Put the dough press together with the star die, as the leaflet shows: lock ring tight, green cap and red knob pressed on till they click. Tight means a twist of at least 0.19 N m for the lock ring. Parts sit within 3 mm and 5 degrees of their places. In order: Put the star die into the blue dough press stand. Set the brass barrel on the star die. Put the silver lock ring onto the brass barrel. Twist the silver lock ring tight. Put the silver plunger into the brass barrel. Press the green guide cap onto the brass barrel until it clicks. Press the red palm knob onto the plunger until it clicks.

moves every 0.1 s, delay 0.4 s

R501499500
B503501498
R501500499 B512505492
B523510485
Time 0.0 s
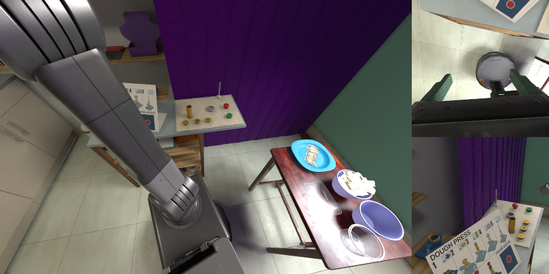C551 R394596358500600500590500544110e457507297

B535514477
B545517471
B552520466
B556522463
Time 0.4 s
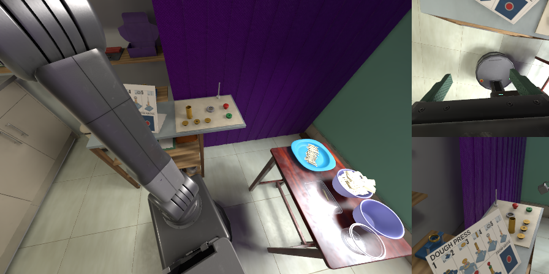C551 R394596358500600500590500544110e457507297

B559523461
B560523461
B557522463
B552521466
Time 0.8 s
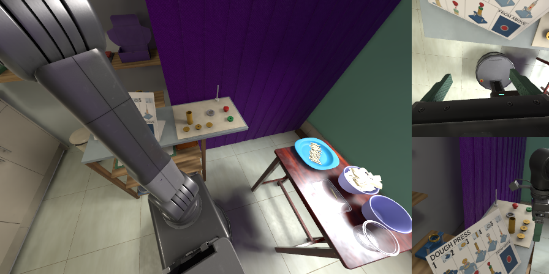C551 R394596358500600500590500544110e457507297

B545518470
B536514476
B525510483
B514506491
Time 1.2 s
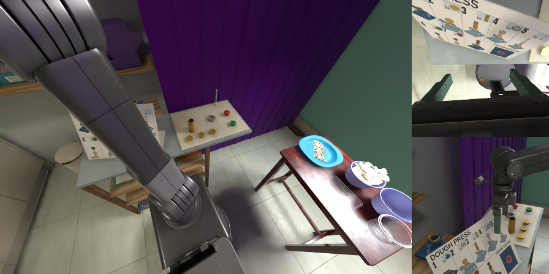C551 R395596357500600500590500544110e458507296

hold
hold
hold
hold
